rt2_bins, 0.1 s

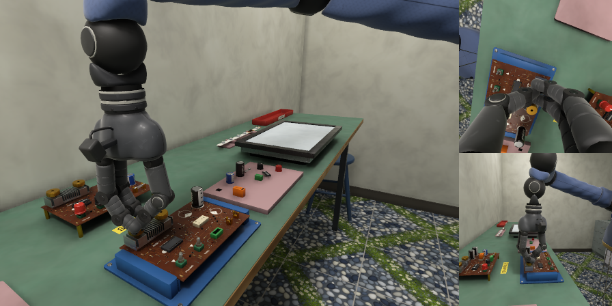R 646 298 78, 1 -1 -100, 90 44 1, 0, tips 0 -3 173, 15 1 174, -15 3 175. Camera 279 473 311, 66 -69 -31, -73 -69 -1

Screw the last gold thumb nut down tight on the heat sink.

0 128 128 128 129 128 127 255 128 128 128 128 128 128 128 128 128
